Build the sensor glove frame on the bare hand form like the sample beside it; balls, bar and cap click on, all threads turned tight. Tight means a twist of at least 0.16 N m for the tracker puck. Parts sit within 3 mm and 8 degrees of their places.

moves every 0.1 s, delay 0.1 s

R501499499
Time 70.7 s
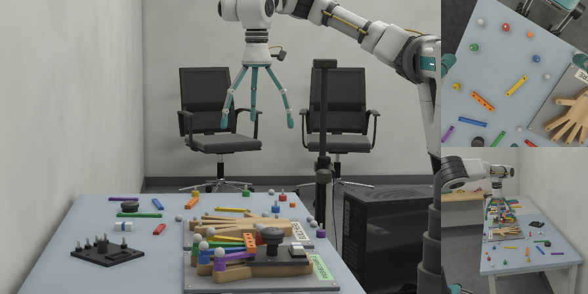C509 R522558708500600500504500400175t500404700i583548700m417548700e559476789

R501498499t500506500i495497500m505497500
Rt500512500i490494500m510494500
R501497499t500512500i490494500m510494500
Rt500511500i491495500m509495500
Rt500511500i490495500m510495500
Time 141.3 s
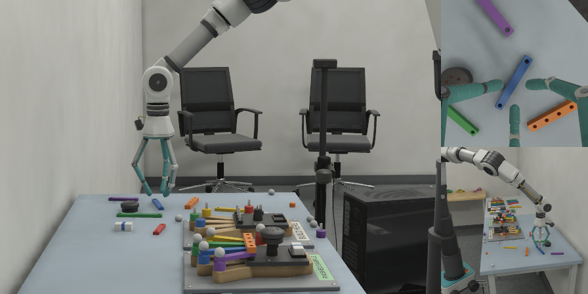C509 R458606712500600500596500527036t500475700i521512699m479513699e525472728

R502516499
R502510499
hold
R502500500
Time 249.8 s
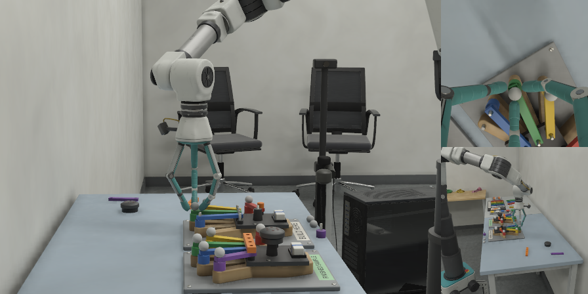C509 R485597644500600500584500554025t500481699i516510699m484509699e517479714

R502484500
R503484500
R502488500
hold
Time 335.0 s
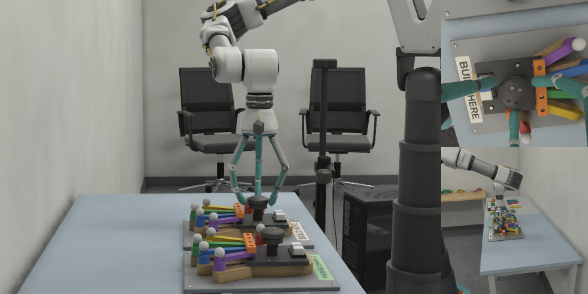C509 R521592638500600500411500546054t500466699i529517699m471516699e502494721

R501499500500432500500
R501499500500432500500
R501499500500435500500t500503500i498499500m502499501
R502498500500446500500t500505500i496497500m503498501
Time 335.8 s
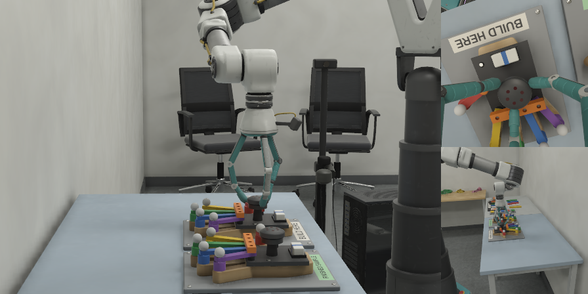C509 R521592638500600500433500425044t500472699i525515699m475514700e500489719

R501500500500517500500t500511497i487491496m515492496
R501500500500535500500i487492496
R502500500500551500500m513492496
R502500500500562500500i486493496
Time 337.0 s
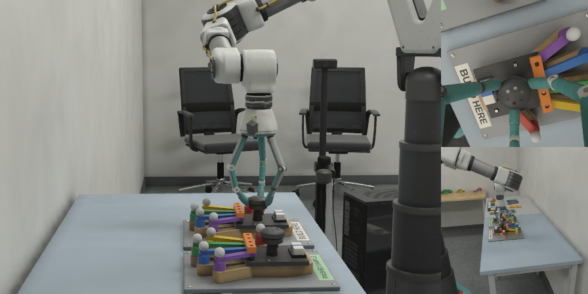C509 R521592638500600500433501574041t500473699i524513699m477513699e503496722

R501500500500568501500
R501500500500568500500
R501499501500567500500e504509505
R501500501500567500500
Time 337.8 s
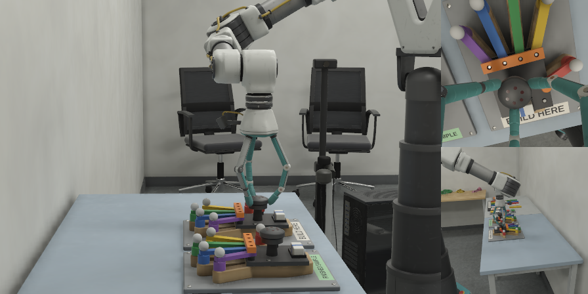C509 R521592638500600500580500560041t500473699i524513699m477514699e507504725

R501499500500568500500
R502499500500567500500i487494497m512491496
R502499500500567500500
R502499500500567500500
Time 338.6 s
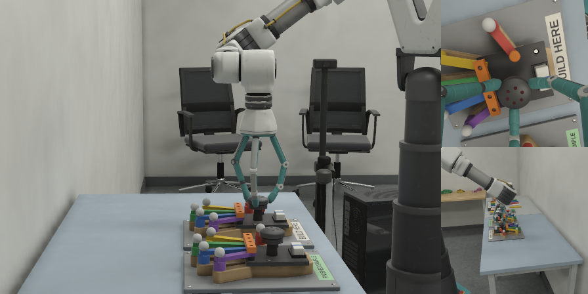C509 R521592638501600500568499427041t500473699i524514699m477513699e513513727

R502499500500525501500
R501499500500509501500
hold
hold
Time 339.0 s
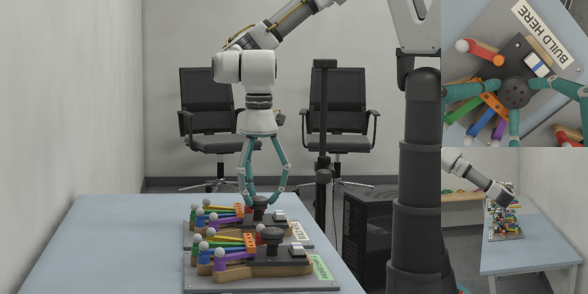C509 R521592638500600500534500406041t500473699i524514699m476513699e515516727

hold
hold
R501500500
hold
Ri487492496m513492496
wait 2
R501500500500499500500t500505499i493496498m506496498
R501499500500495500500t500501500i500501500m500500501
R501499500500477500500t500499500i501501500m499500500
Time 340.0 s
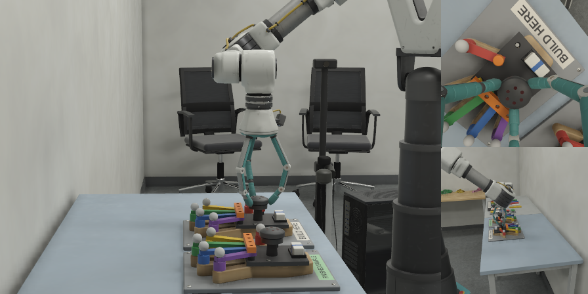C509 R521592638500600500535500406042t500473699i524514699m476513699e515515727

R501499500500456500500t500498500i501501500m499501500
R501499500500441500500t500498500i502500500m499501500
R501499500500435500500t500498500i502500500m498502500
R502499500500433500500t500497500i504501500m497502500
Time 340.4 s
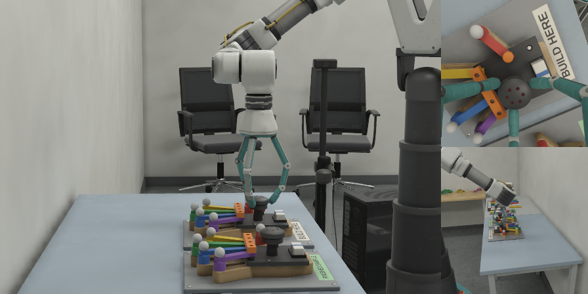C509 R520592638500600500568500426046t500471699i526515699m474514699e513513727

R501499500500433500500i502501500m497502500
R501499501500433500500t500498500i502501500
R501499500500433500500m499501500
R502499500500432500500t500499500
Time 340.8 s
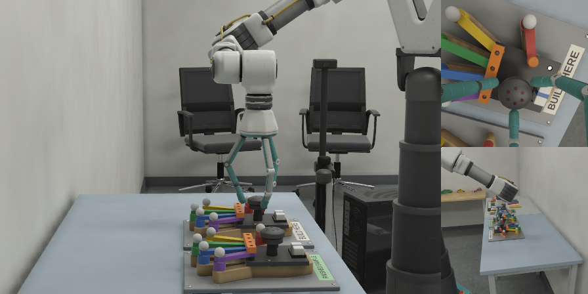C509 R520592638500600500600500504053t500467699i529516699m471516700e508507725

R502499500500432500500
R501498500500433500500
R501498500500433500500
R501498500500433500500
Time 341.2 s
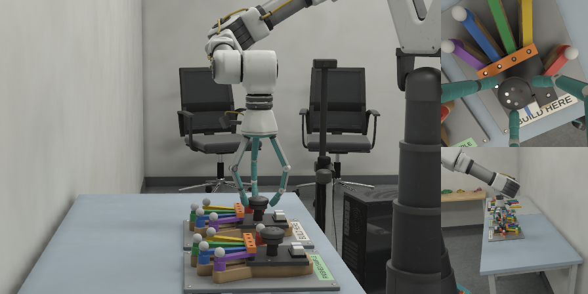C509 R521592638500600500575500567054t500467699i529516699m471516700e507504724

R501499500500433500500
R501499500500433500500
R501499500500432500500
R502499501500432500500
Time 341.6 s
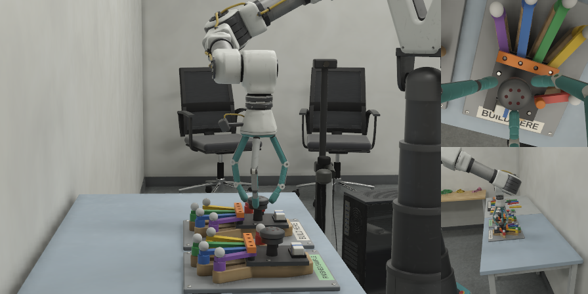C509 R520592638500600500507500600054t500467699i529516699m471516700e504500723

R502499500500432500500
R502499501500433500500
R501498500500433500500
R501499500500433500500
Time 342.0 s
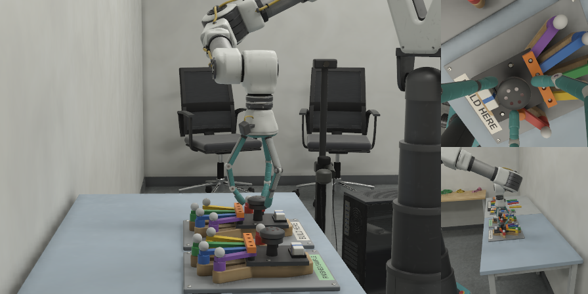C509 R520592638500600500427500569054t500467699i529516699m471516700e502495722

R501498500500433500500
R501499500500433500500
R501499500501432500500
R502499500500432500500
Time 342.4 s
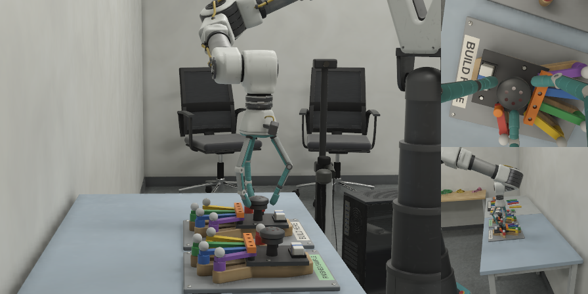C509 R520592638500600500400500498054t500467699i529516699m471516700e501492721

R502499500500435500500t500502500i498499500m503499500
R502498501500447500500t500504500i496498500m505498500
R501498500500461500500t500504500
R501499500500478500500t500504500i496498500m504498500
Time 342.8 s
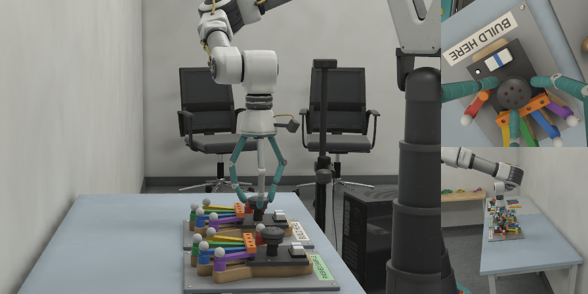C509 R521592638500600500425500434048t500470699i527515699m474515700e500489720

R501499500500491500500t500501500i498499500
R501500500501505500500t500505499i494497499m507496498
R501500500500517500500t500509498i489493497m512493496
R501501500500535500500t500511497i487492496m514492496
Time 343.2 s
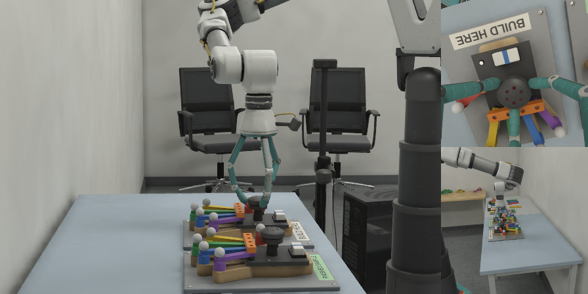C509 R520592638500600500432500427043t500471699i524514699m477514699e500489719

R502500500500551500500m512492496
R502500500500562500500i488494497
R502500500500566500500m511491497
R502500500500567500500
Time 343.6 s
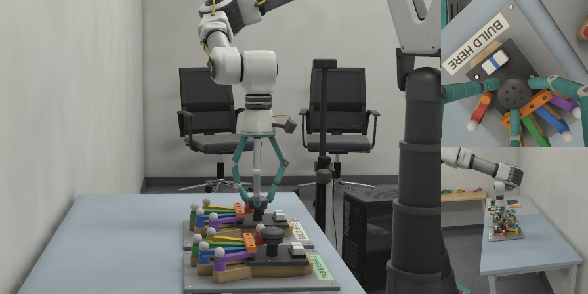C509 R520592638500600500403500476042t500472699i524513699m478514699e501492721

R501500500500568500500
R501500500500568500500
R501500500500568501500
R501500499500567501500
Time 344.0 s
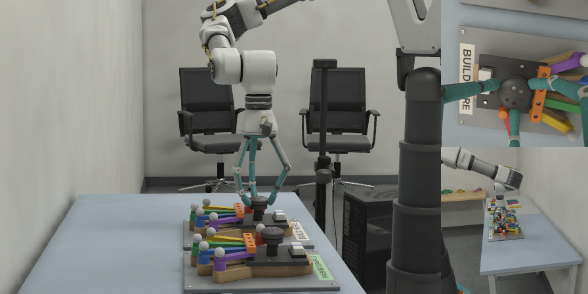C509 R521592638500600500409501542042t500472699i523514699m477514699e502495722

R501500499500567501500e503508503
R501500499500568500500
R501499499500568500500
R501499500500568500500
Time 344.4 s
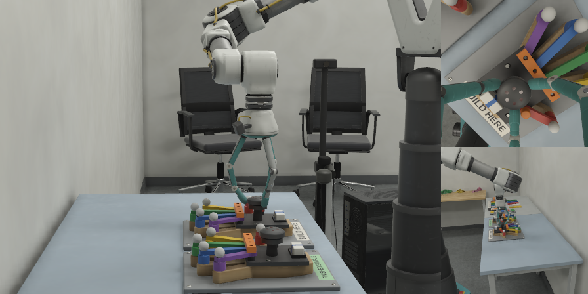C509 R521592638500600500475500597042t500472698i523514699m477514699e504498723

R501500500500568500500
R501500500500568501500
R501500500500568501500
R501499500500567501500
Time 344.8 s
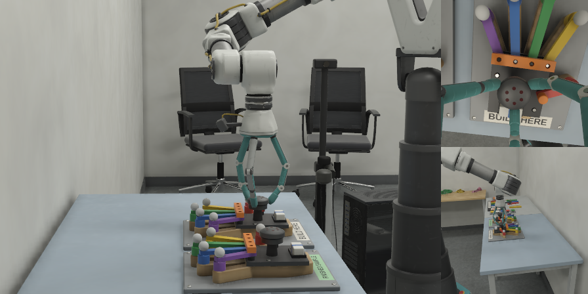C509 R521592638500600500550500586042t500472698i523514699m477514699e506502724

R500500500500567500500
R500499500500568500500
R500499500500568500500
R501499500500568501500i489492497m513490496
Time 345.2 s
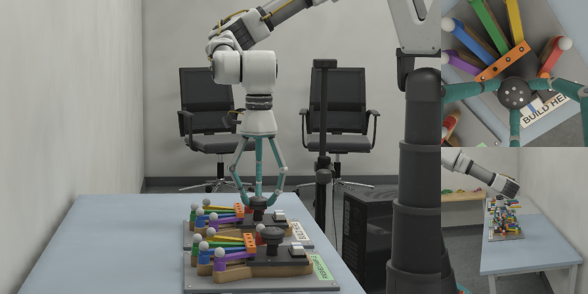C509 R521592638501600500597499526042t500473698i523514699m477514699e508507725

R501499500500568501500
R501500500500568500500
R501499500500567500500
R501499500500567500500
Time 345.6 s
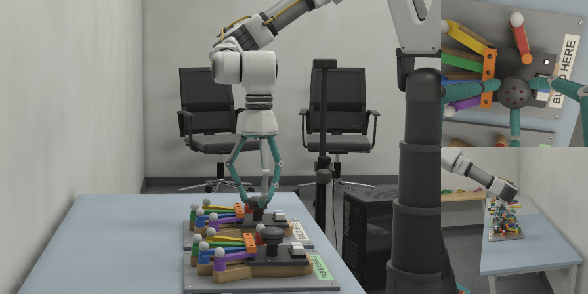C509 R521592638500600500591500459042t500472698i524514699m477514699e511510726

R501499500501564500500
R501499500500546500500
R501499500500525500500
R501499501500509501500
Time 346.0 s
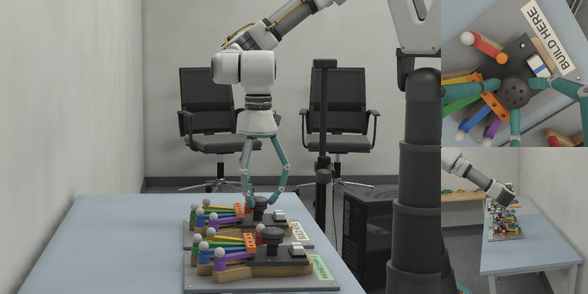C509 R520592638501600500538500408042t500472698i524513699m478514699e514515727

Rt500509498i487493496m511490496
hold
hold
R501499500500499500500t500504499i494496498m506495498
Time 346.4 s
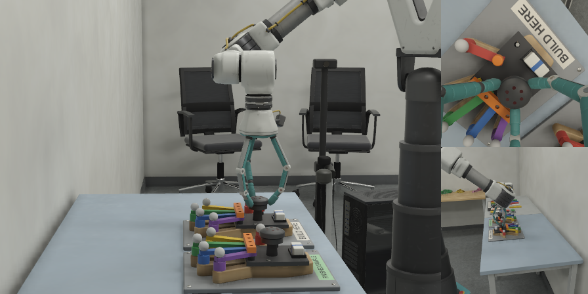C509 R520592638500600500534500406041t500472698i524514699m478514699e514515727

R501499500500495500500t500501500i501500500m501500500
R501499500500477500500t500499500m499501500
R501499500500456500500t500498500i501500500m499501500
R501499500500441500500t500498500i502500500m498501500
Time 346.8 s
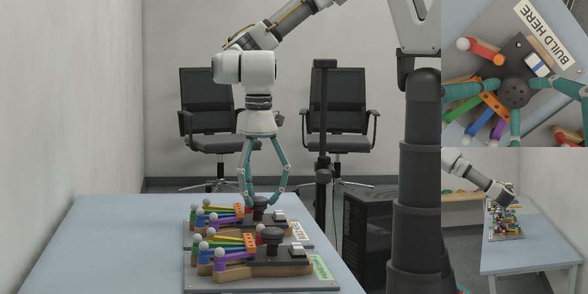C509 R520592638500600500541500409044t500471699i525515699m476515699e514515727

R502498500500435500500t500497500i502501500m498501500
R502499500500433500500t500499500i503501500m498501500
R502498500500432500500t500499500m497502500
R501499500500432500500t500499500m497501500
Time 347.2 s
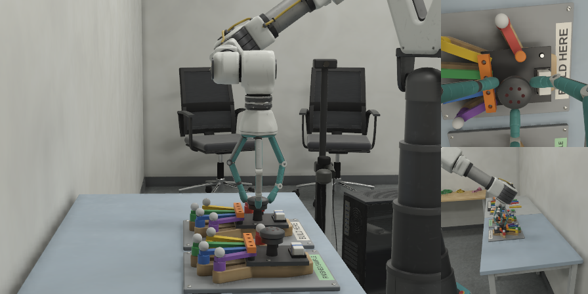C509 R521592638500600500590500457050t500468699i528516699m474516699e511510726

R501499500500433500500t500498501i501501500
R501499500500433500500
R502499500500433500500m499500500
R502498500500433500500
